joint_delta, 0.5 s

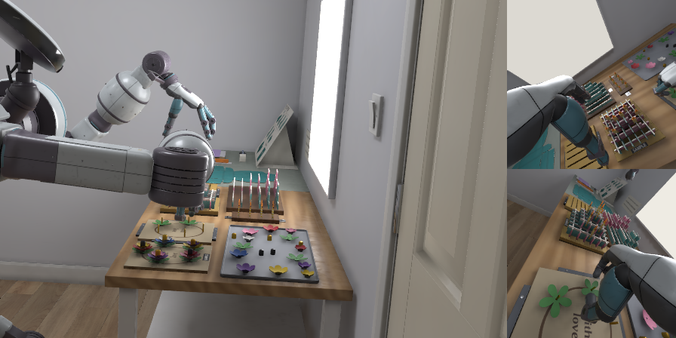R joints 122 5 -93 106 64 -57 37, 545 340 25, 0 0 -100, 33 94 0, 24, tips 24 27 133, 25 89 135, 9 54 93. L joints 23 67 58 117 79 -101 7, 501 623 242, 0 0 -100, -100 0 0, 119, tips 21 14 152, 30 -130 154, 6 -130 154. Torso joints 274. Camera 742 -1548 538, -1 98 -18, 100 2 7

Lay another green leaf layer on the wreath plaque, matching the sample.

R517525518435569514412501t500500500i500500500m500500500 L500501500499501500500500
